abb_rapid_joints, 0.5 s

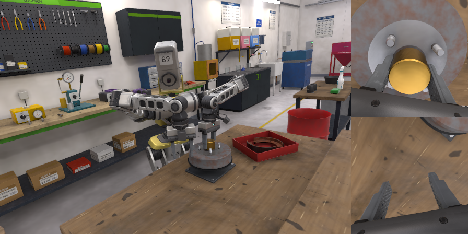R joints 122 30 -119 79 -61 86 62, 510 -185 172, 0 0 -100, 37 93 0, 60. L joints 114 16 -105 94 113 -76 92, 426 -2 130, 3 -9 -100, 32 -94 10, 53. Torso joints 306. Base. Camera 1226 -518 567, -88 39 -28, 43 90 -10
T_ROB_R: MoveAbsJ [122.2,30.4,-118.6,79.1,-61.2,85.5,62.3], vmax, fine, tool0;
T_ROB_R: g_MoveTo 60.2;
T_ROB_L: MoveAbsJ [114.0,16.0,-104.9,93.7,112.8,-75.6,91.8], vmax, fine, tool0;
T_ROB_L: g_MoveTo 52.7;
Set_torso [306.3];
Set_base [0.0,0.0,0.0];

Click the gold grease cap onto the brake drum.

T_ROB_R: MoveAbsJ [122.1,30.4,-118.6,79.0,-61.2,85.5,62.2], vmax, fine, tool0;
T_ROB_L: MoveAbsJ [113.7,11.5,-105.8,89.0,113.9,-79.9,91.2], vmax, fine, tool0;
T_ROB_L: g_MoveTo 42.9;
Set_base [0.1,0.0,0.0];
